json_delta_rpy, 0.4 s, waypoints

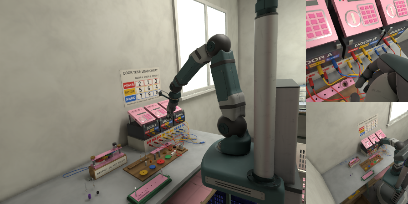R 473 -149 209, 13 46 -88, 36 -85 -39, 4, tips 17 33 106, 18 61 108, 6 43 74. Camera -76 733 527, 58 -79 -18, -81 -57 -10

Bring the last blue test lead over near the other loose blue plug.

{"arm": {"position": {"x": 49.4, "y": 120.6, "z": 10.0}, "rotation": {"roll": -7.8, "pitch": -3.6, "yaw": 27.8}, "thumb": {"thumb_x": 0.0, "thumb_y": -0.3, "thumb_z": -0.2}, "index": {"index_x": 0.0, "index_y": 0.0, "index_z": 0.1}, "middle": {"middle_x": 0.2, "middle_y": 0.4, "middle_z": 0.2}}}
